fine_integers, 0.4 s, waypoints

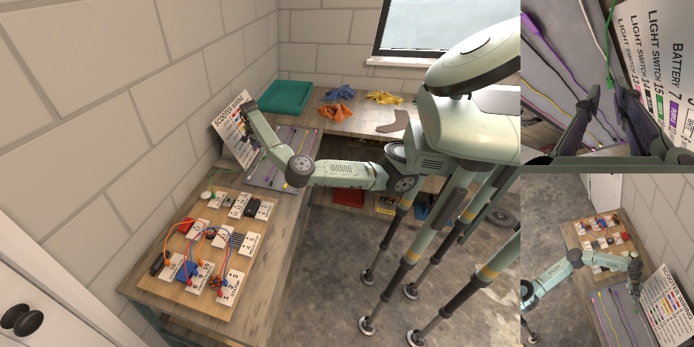R 823 -155 111, -2 -27 -96, 92 -38 9, 20. Base. Camera 439 808 812, 28 -71 -64, -94 -33 -5
82254,-15512,11084,24326,16009,-2415,2031,0,0,0

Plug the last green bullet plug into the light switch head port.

82089,-19791,7414,23305,17290,-4045,2031,1,7,2
